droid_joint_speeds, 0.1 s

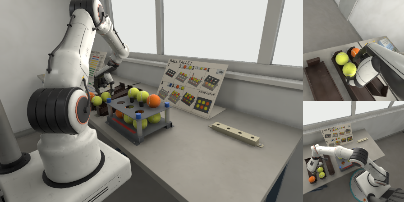R joints -36 41 77 22 71 -118, 504 494 86, 0 -1 -100, -40 91 -1, 47, tips 22 20 176, 21 113 178, 9 62 105, -14 57 93, -31 55 85. Torso joints 474. Base. Camera -85 -450 436, 69 63 -37, 66 -75 -4

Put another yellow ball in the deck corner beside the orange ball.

[0.00, 0.03, 0.02, 0.03, -0.04, -0.02, 0.66, 0.000, 0.000, 0.000, 0.000, 0.000, 0.000, 0.000, 0.000, 0.000, 0.000, 0.000, 0.000, 0.000, 0.000, 0.000, 0.000, 0.000, 0.000, 0.00]
